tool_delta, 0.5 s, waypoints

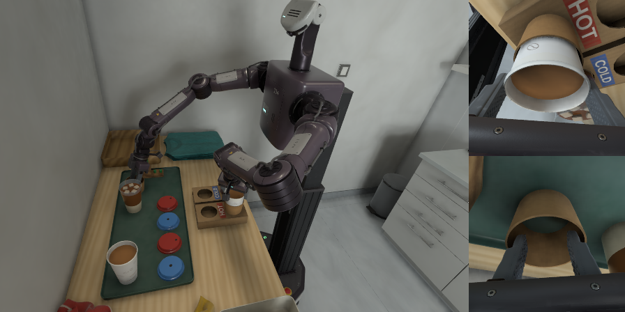R -398 781 913, -26 94 -21, 63 0 -77, 45. L 65 701 789, 15 91 39, -94 0 35, 85. Base. Camera 838, 5 55 83, 100 -9 0

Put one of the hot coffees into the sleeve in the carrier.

R500500500 L504500509500500500496 B500500500
